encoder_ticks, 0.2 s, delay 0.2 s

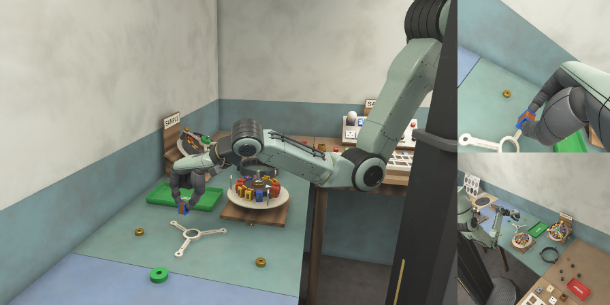R joints -100 19 97 -35 -78 42, 85 637 118, 13 20 -97, 58 78 24, 8, tips 20 37 149, 21 73 150, 9 54 76, -13 52 67. Torso joints 654. Base. Camera -690 608 512, 94 -11 -32, -12 -99 0
915,2263,3153,1654,1162,2527,8,20,37,149,21,73,150,9,54,76,-13,52,67,654,0,0,2048

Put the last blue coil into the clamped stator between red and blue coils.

889,2173,3328,1573,1005,2572,0,21,45,147,22,65,148,9,53,77,-13,52,67,654,0,0,2048
